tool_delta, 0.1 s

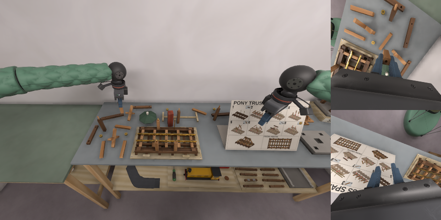R 438 432 386, 0 100 0, -85 0 -52, 30. L -267 505 585, -15 99 -4, -24 0 97, 17. Base. Head 1 43. Camera 1594, 0 69 73, 100 0 0

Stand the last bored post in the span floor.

R500500500 L459481472500499504483 B500500500 E499500
